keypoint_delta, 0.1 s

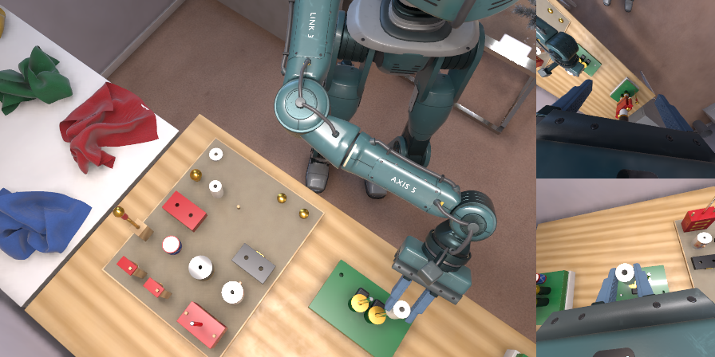R 224 766 38, -36 71 -60, -85 0 52, 28. L 486 452 122, 0 100 0, 99 0 -10, 110. Base. Camera 1767, 0 94 34, 100 0 0

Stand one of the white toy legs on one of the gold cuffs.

R497505496492500505508500495 L500500500 B500500500
